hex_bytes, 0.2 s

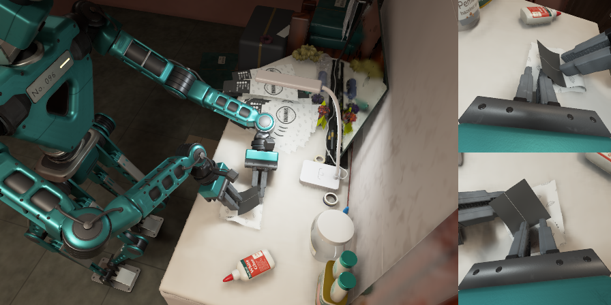R 13 815 464, 53 83 -17, -30 0 -95, 19. L 82 819 497, -12 48 -87, -99 0 13, 13. Camera 1588, 0 78 62, 100 0 0

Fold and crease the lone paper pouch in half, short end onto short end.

7F38018068017FC80AD8A800800800800800800DD0
